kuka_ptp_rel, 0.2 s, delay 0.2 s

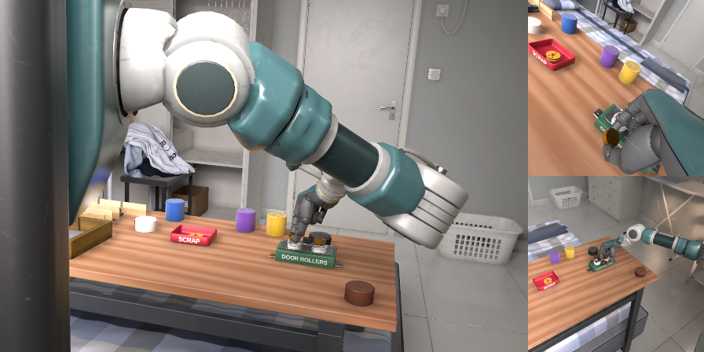R joints 21 60 -22 84 75 -48 4, 577 -375 86, 5 28 -96, 100 2 6, 10, tips 15 30 124, 15 65 125, 7 44 65, -10 40 58, -22 41 53. Torso joints 715. Camera -478 -177 432, 97 -11 -20, -10 -99 6

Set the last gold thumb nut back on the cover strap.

PTP_REL {A1 5.28, A2 -2.22, A3 -3.03, A4 -3.10, A5 -2.75, A6 -2.92, A7 -6.40}
GRIP(0.0)
SET_middle({middle_x 0.1, middle_y 1.0, middle_z -1.5})
SET_ring({ring_x -1.1, ring_y 0.7, ring_z -0.4})
SET_little({little_x -0.5, little_y 1.6, little_z -1.7})
